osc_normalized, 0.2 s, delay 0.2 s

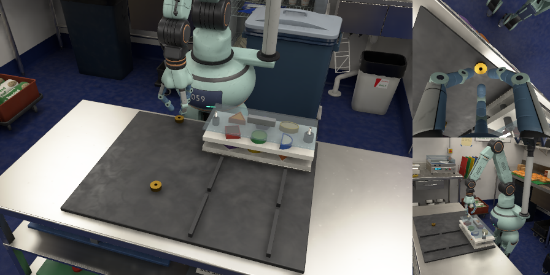R 333 -7 68, -1 1 -100, -17 99 1, 30, tips 0 -24 145, 19 11 144, -19 11 144. Base. Camera 1255 361 711, -76 -23 -61, -29 96 0

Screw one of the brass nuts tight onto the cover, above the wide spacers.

[0.000, 0.000, -0.016, 0.000, 0.000, 0.000, 0.42, 0.000, 0.000, 0.000, 0.000, 0.000, 0.000, 0.000, 0.000, 0.000, 0.000, 0.000, 0.000]
